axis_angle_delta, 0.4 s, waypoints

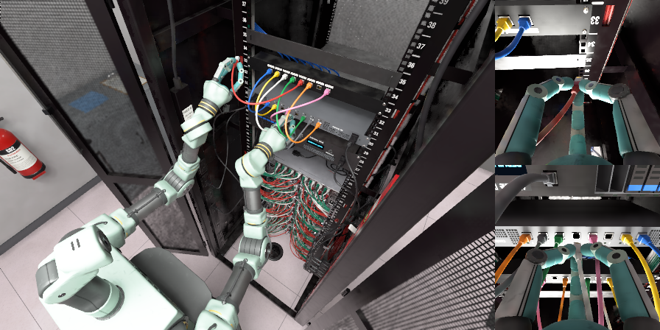R 751 -23 1387, 100 1 9, -5 87 49, 8, tips 0 -11 146, 11 8 146, -11 4 146. L 696 170 1562, 89 5 46, 18 87 -45, 8, tips 0 11 145, 13 -8 147, -9 -4 145. Base. Camera 126 -322 1965, 50 40 -77, 60 -80 -2

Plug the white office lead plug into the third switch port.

right position: -0.7 0.5 -3.1; rotation: 0.00 -1.00 -0.01 13.6; gripper: 1.8; thumb: 0.0 2.2 -1.4; index: -2.8 -1.7 -2.2; middle: 2.7 -1.3 -2.1
left position: -0.1 0.0 0.0; rotation: -0.39 0.38 -0.84 0.2; gripper: 1.1; thumb: 0.1 -1.7 -1.0; index: -3.0 1.7 -2.4; middle: 2.1 1.2 -1.5
base: 0.0 0.0 0.0
